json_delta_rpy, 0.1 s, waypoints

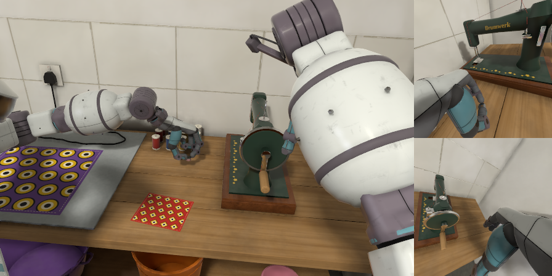R 737 -197 339, 0 0 -100, 100 0 0, 119, tips 21 -14 152, 30 130 154, 6 130 155. L 764 246 48, -2 -34 -94, -100 3 0, 4, tips 24 -39 134, 27 -71 136, 9 -54 80. Camera 205 -483 632, 58 66 -48, 76 -64 4

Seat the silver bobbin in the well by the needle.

{"right": {"position": {"x": 1.0, "y": 0.2, "z": 0.3}}, "left": {"position": {"x": 28.4, "y": -4.1, "z": 33.4}, "rotation": {"roll": 0.0, "pitch": 0.0, "yaw": 5.0}, "grip": 0.00, "thumb": {"thumb_x": 0.5, "thumb_y": -5.9, "thumb_z": -2.2}, "index": {"index_x": 1.0, "index_y": 5.6, "index_z": -2.7}, "middle": {"middle_x": 0.1, "middle_y": -2.0, "middle_z": -1.6}}}
